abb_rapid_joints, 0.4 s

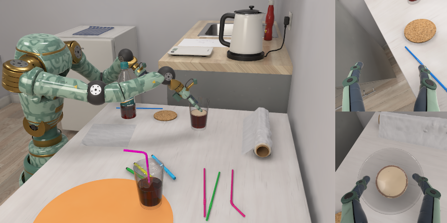R joints 81 -8 -40 39 27 -61 103, 652 46 95, 64 23 -73, 34 -94 0, 67, tips 0 -39 97, 0 38 97. L joints 15 43 10 136 45 -89 81, 407 255 94, 70 -10 -71, -45 -84 -32, 83, tips 0 50 97, 0 -49 96. Torso joints 237. Camera 820 -1070 575, -23 88 -41, 97 24 -3
T_ROB_R: MoveAbsJ [80.6,-8.2,-39.8,39.4,26.6,-61.3,103.3], vmax, fine, tool0;
T_ROB_R: g_MoveTo 67.0;
T_ROB_R: Set_thumb [0.0,-39.4,96.8];
T_ROB_R: Set_index [0.0,38.5,96.9];
T_ROB_L: MoveAbsJ [14.8,43.4,9.9,135.7,44.7,-89.4,81.1], vmax, fine, tool0;
T_ROB_L: g_MoveTo 83.2;
T_ROB_L: Set_thumb [0.0,49.6,96.6];
T_ROB_L: Set_index [0.0,-49.3,96.5];
Set_torso [237.1];

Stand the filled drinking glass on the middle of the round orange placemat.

T_ROB_R: MoveAbsJ [80.9,-8.3,-39.7,39.0,26.7,-61.3,103.1], vmax, fine, tool0;
T_ROB_R: g_MoveTo 52.6;
T_ROB_R: Set_thumb [0.0,-14.2,95.1];
T_ROB_R: Set_index [0.0,-0.7,89.0];
T_ROB_L: Set_thumb [0.0,49.0,97.2];
T_ROB_L: Set_index [0.0,-49.9,96.5];
